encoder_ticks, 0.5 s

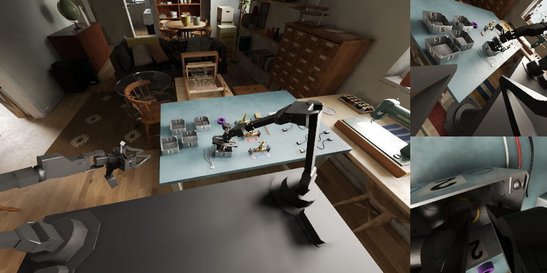R joints 36 22 117 3 21 44, 410 -214 19, 27 22 -94, 15 95 26, 23. L joints 43 -19 142 96 17 93, 293 169 216, 39 -77 -50, -76 -58 29, 66. Camera -129 -15 727, 67 -13 -73, -19 -98 0
2454,2296,3383,2084,2284,2545,23,2542,1834,3666,3138,2239,3108,66

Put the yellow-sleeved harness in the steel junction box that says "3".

2454,2301,3379,2083,2287,2545,0,2542,1834,3666,3138,2239,3108,66
